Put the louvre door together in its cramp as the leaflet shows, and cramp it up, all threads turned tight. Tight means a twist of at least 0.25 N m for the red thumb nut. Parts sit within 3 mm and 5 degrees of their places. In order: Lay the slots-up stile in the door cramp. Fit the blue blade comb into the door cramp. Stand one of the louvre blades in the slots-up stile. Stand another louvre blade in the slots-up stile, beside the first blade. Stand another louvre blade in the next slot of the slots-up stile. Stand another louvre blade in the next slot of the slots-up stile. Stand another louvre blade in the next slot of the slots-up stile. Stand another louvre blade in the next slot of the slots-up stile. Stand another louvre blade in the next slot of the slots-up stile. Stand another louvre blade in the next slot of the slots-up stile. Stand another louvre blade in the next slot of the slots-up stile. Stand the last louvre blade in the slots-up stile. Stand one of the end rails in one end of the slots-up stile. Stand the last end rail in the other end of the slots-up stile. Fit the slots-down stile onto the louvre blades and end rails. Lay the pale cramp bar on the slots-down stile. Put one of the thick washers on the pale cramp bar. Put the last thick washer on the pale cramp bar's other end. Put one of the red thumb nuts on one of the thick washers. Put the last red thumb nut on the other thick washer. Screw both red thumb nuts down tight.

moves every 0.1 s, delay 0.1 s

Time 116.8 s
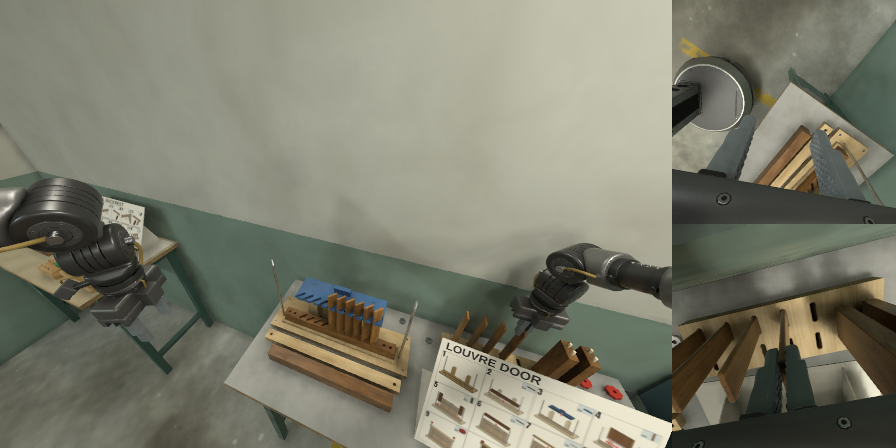C534 R640671341500600500593500462006e642569289 L401622322500600500500500600052e360536281

R500469499500499500500
R499465496500496500500
R494465488500485500500e510482484
R486465481500473500500
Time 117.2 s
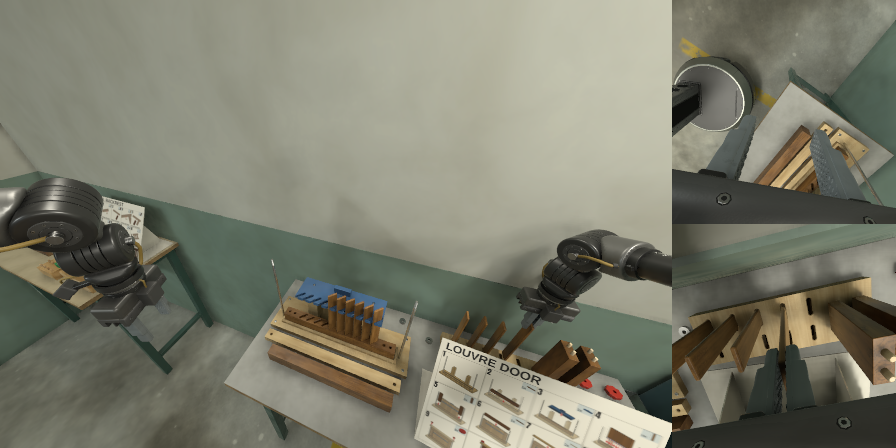C534 R640660340500600500594500466006e644565286 L401622322500600500500500600052e360536281

R469469476500460500500
R452476478499453500500
R438481485499452500500
R430485492499454500500e486489523
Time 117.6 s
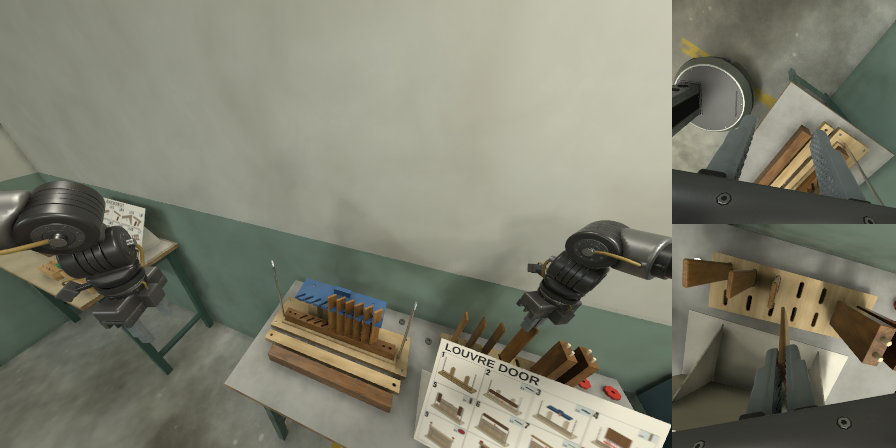C534 R626650333501600500598499518006e647561280 L401623322500600500500500600052e359537282

R426488498499458501500e479487533
R426490500499461501500e472487540
R426492501499464501500e465481545
R426493502500466501500e459480547
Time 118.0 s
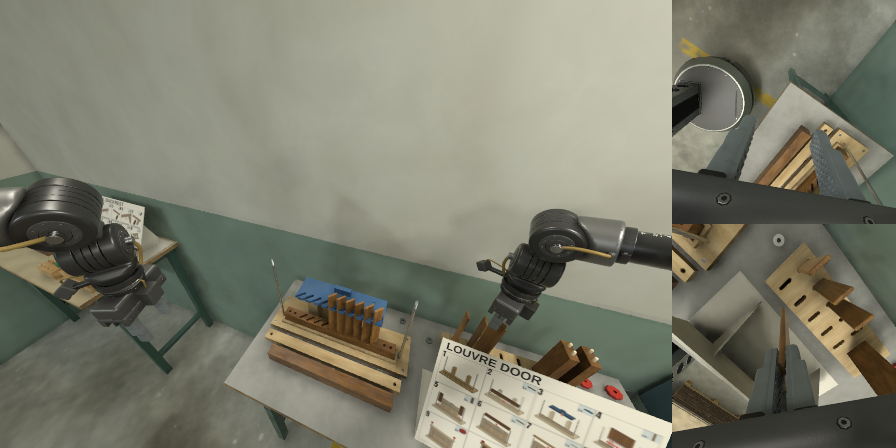C534 R599644332501600500575499566006e641555290 L402622322500600500500500600052e360536281

R427494502500468501500e453483547
R426496502500469500500e449488546
R427498502499471500500
R429499502499472500500
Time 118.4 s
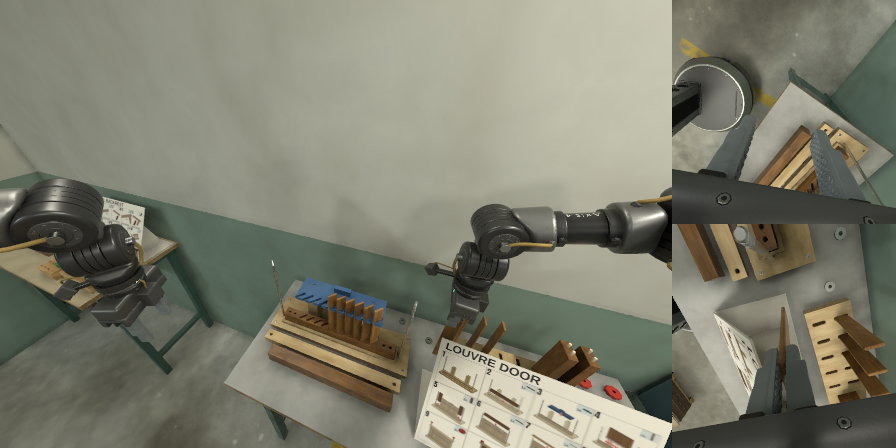C534 R571642333501600500541499591006e624549308 L401622322500600500500500600052e360536281

R430500502500474501500
R431501502500476501500
R430504502500478501500e434499527
R429505504500479501500
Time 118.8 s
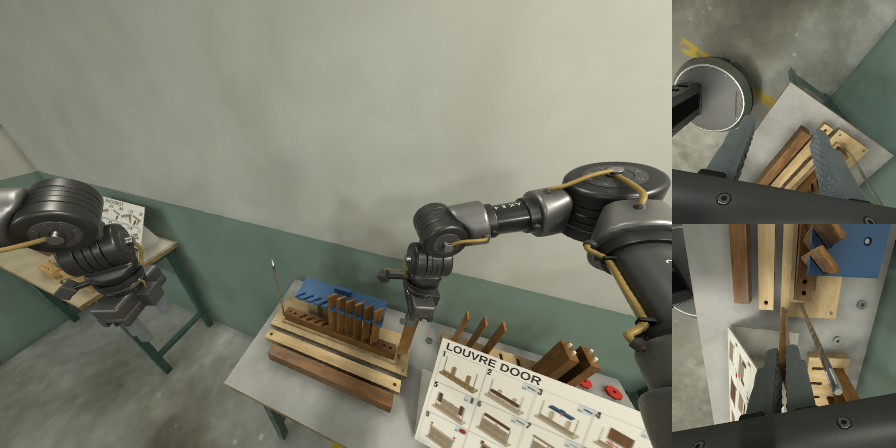C534 R544642335501600500507500600006e601548323 L401622322500600500500500600052e360536281

R428508506500480500500
R428509510500482500500
R430512517501484500500
R433513523501487501500e432510503
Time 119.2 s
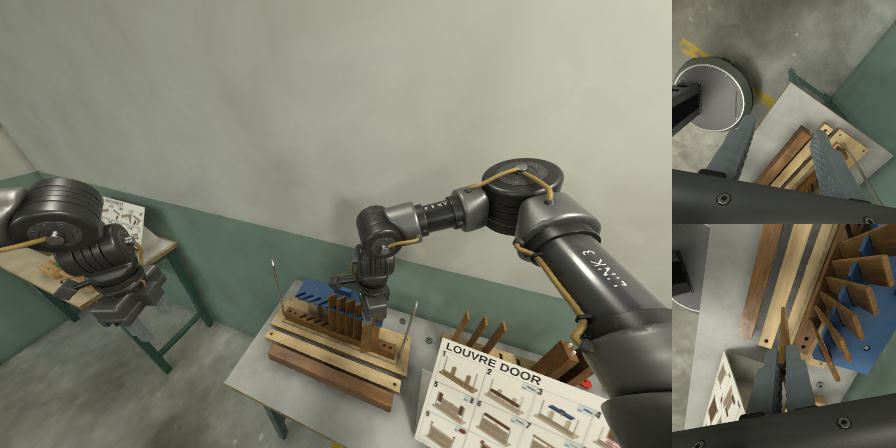C534 R517645338501600499482501598006e574550331 L402622322500600500500500600052e360536281

R436514530501489501500e432510498
R440514536501490501500e434516494
R445514541501492501500
R451514542501494500500
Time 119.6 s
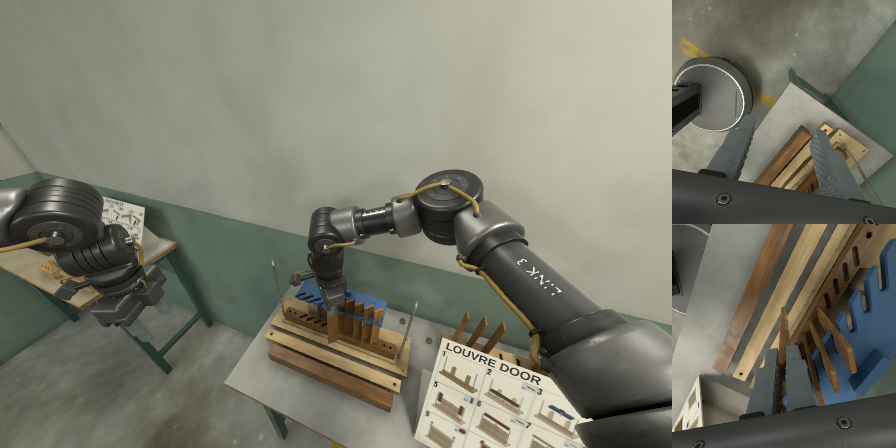C534 R493651350500600499467501594006e548555332 L401622322500600500500500600052e360536281

R462511536501496500500
R473508527501497500500
R487503516
R497501507
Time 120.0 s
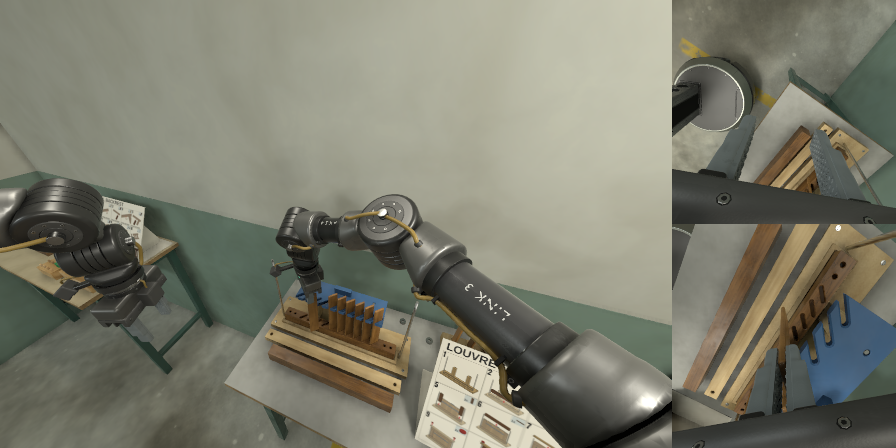C534 R479655362500600499461501592006e524563325 L402622322500600500500500600052e360536281

R502499503501500500500
hold
hold
R505499502
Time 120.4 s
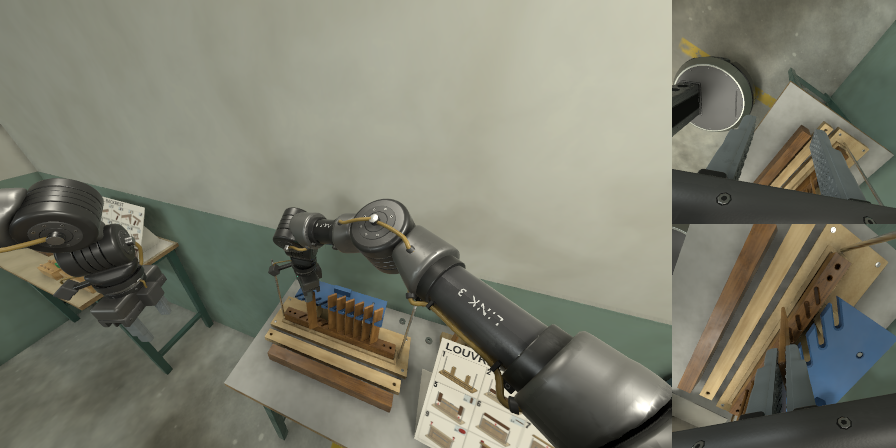C534 R478655364500600500461500592006e520564324 L401622322500600500500500600052e360536281

R510499504501500500500
R514499506
R516499507
R518500508
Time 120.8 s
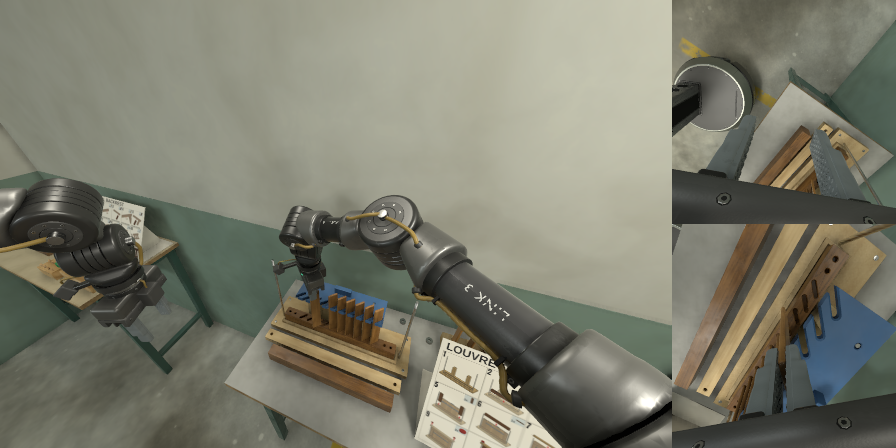C534 R482655365501600501461499592006e525563325 L402622322500600500500500600052e360536281

R518500508
R515503506
R511505504
R506508502
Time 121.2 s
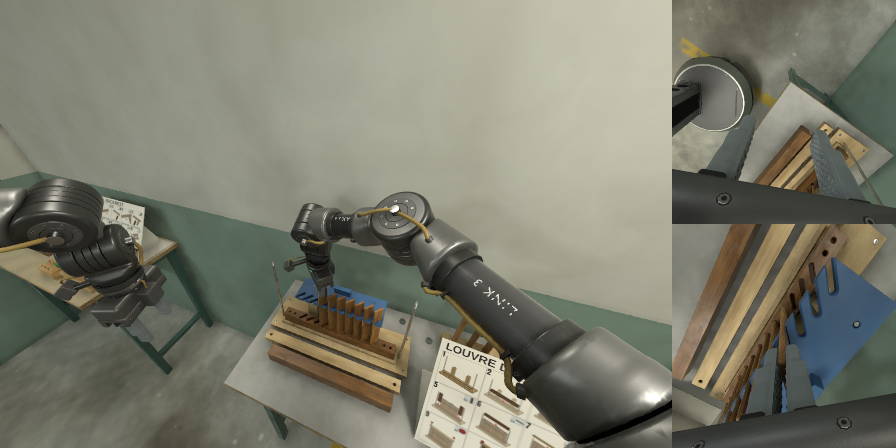C534 R488656368500600501461499592006e530563327 L401622322500600500500500600052e360536281

R503509501
R501511501
R500511500
R501508500
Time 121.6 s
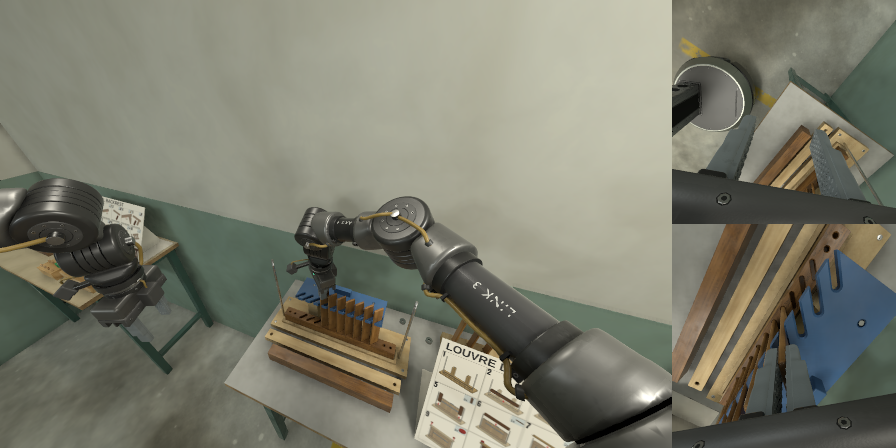C534 R489659368500600500461500592006e530565328 L402622322500600500500500600052e360536281

hold
hold
hold
R501502501500500500522
hold
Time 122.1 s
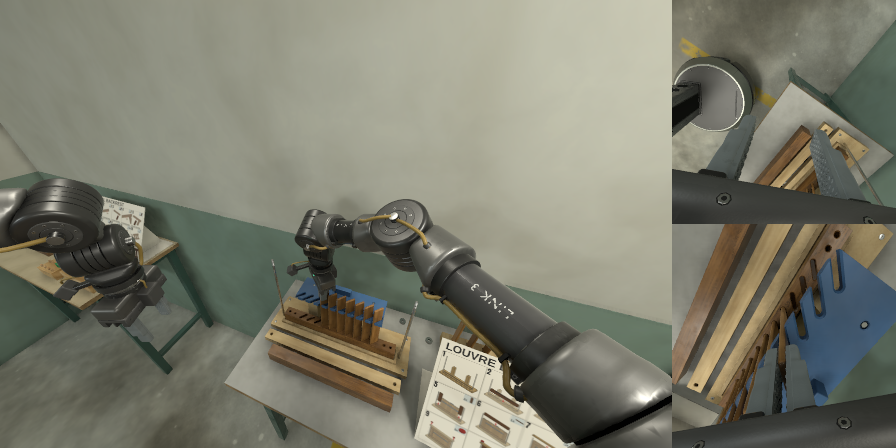C534 R489660368500600501461499592006e530566328 L402622322500600500500500600052e360536281

hold
hold
R500497499
R500487499
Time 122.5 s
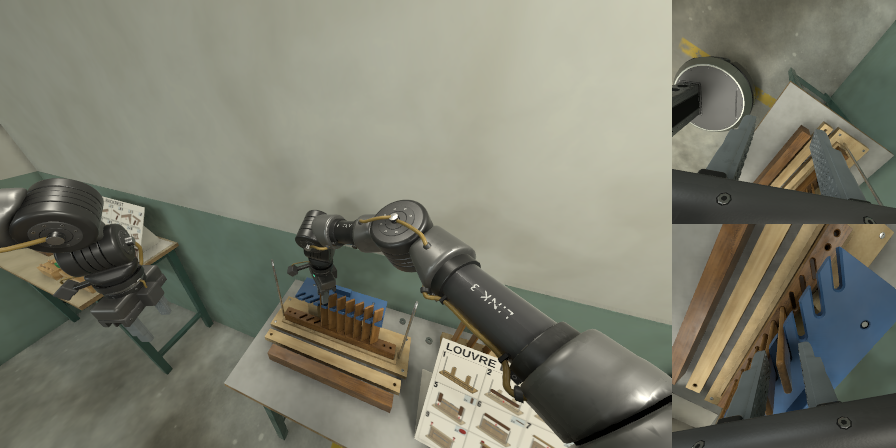C534 R489661368500600501461500592028e530567327 L401622322500600500500500600052e360536281

R500476500500501500500
R501468500500505500500
R506467499500511500500
R519470498500521500500
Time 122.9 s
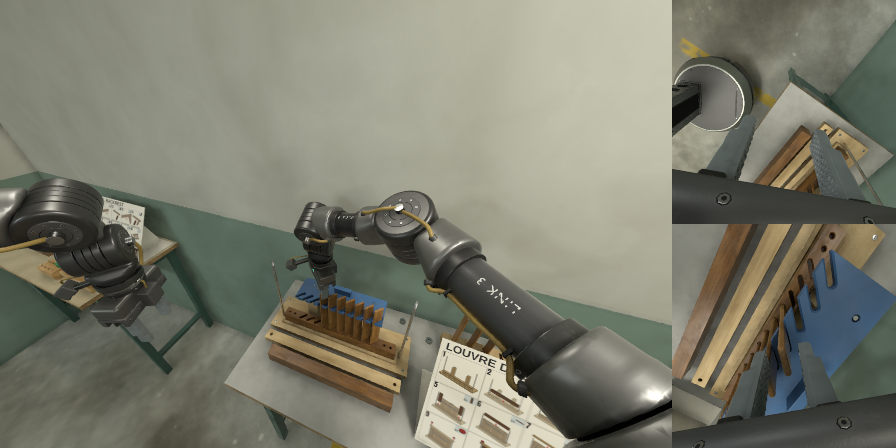C534 R489653368500600501463499593028e532561328 L402622322500600500500500600052e360536281

R534476496499531500500e542481510
R552484494499535500500e561485512
R565490493500534500500e570484509
R571496491500531500500e575490505
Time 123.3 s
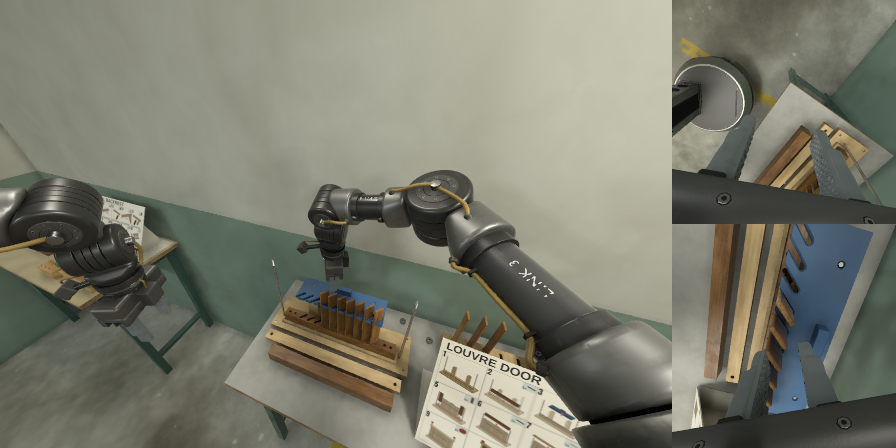C534 R504643366500600501503499600028e554553332 L402622322500600500500500600052e360536281

R573499491499529500500e574497500
R571500490499527500500e568495495
R571501490499527500500e565492490
R570501490500527500500e563494486
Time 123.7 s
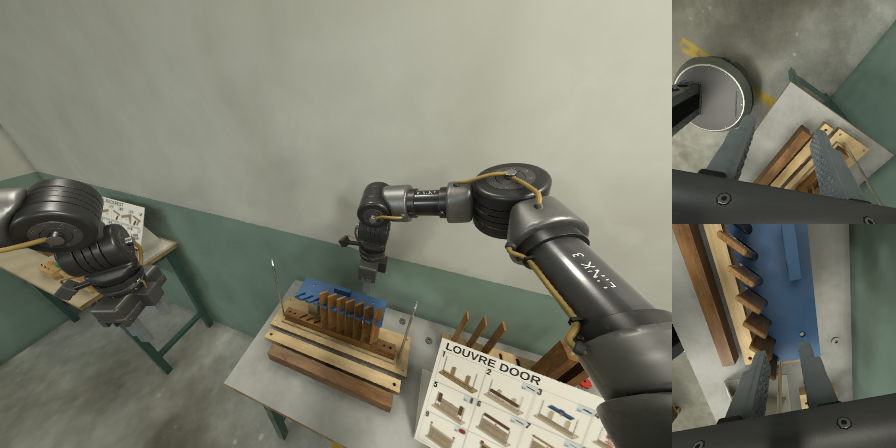C534 R527643363500600501536499593028e575551331 L401622322500600500500500600052e360536281

R571502489500527500500e564500482
R572503489500528500500e563503478
R572504488499529500500
R570504489499531500500
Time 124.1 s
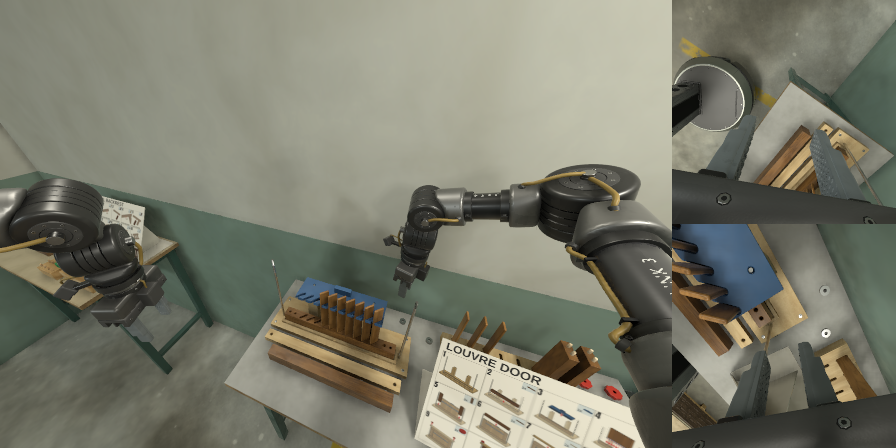C534 R555643359500600501567499574028e600550324 L402622322500600500500500600052e360536281

R569504488499532500500
R570504488500534500500
R570505487500534500500e546505465
R571507488500534500500
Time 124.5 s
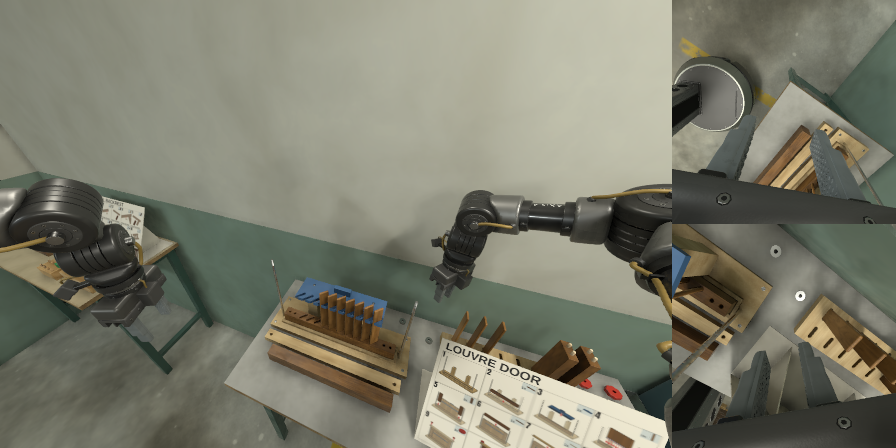C534 R585645353500600500594500534028e625554309 L402622322500600500500500600052e360536281

R570508489500534500500
R570510490500534500500
R568512490500533500500
R560517491500529500500
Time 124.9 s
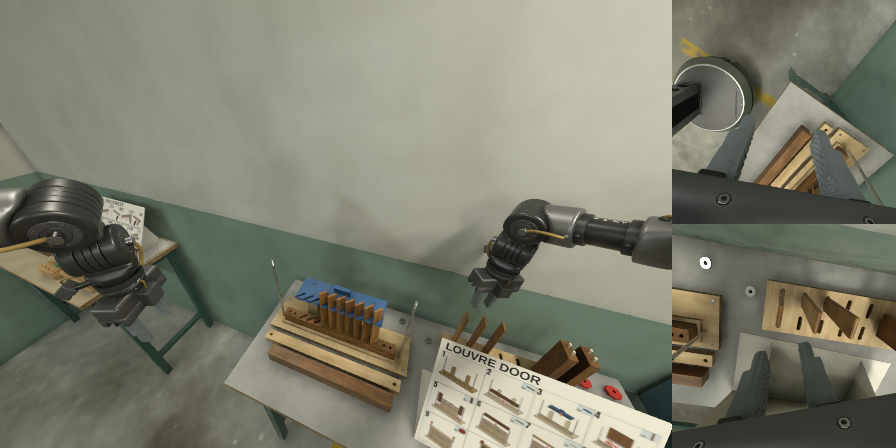C534 R608648349500600500600500495028e635557299 L401622322500600500500500600052e360536281

R548520493500523499500
R529522496500514499500
R512521499
R502515500
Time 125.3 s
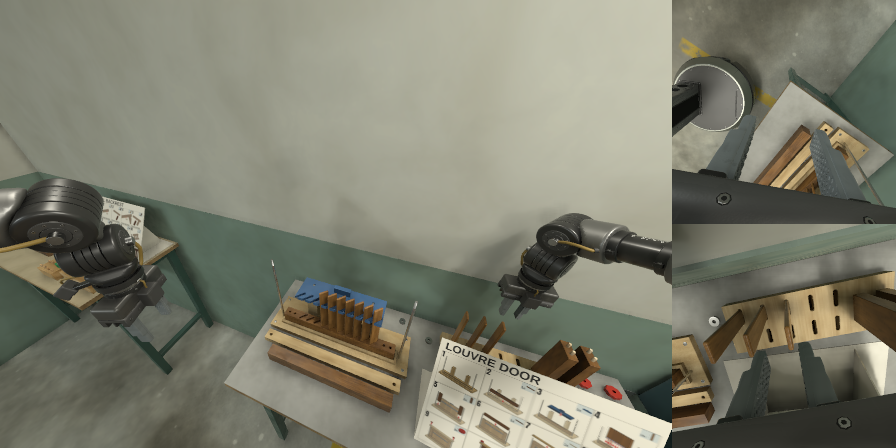C534 R628655346500600500593500464028e640562292 L401622322500600500500500600052e359536281

hold
hold
hold
hold
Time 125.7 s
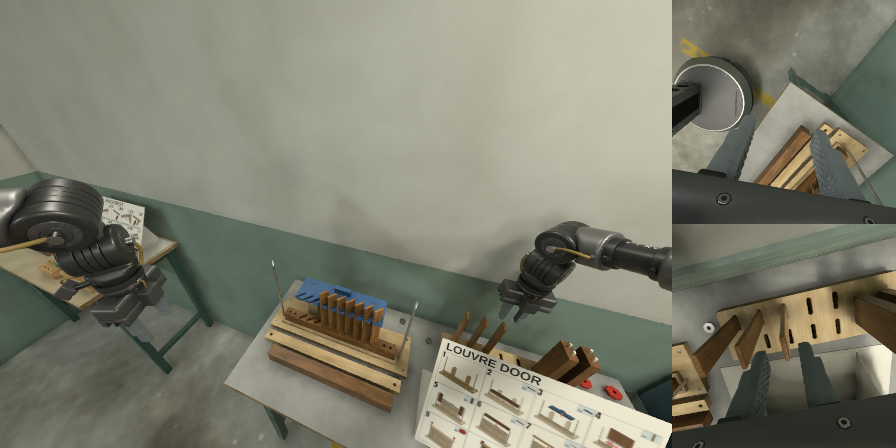C534 R628659346500600500593500463028e640564292 L402622322500600500500500600052e360536281

R500500500500501500500
R500501500
R499510500
R499519500
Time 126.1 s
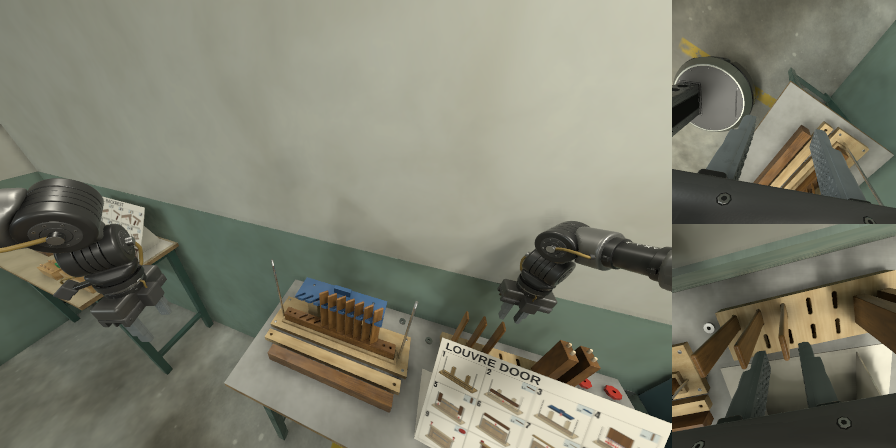C534 R628659346500600500592500462028e640564292 L401622322500600500500500600052e360536281

R500525500
R501525501
R501522500
R500517499
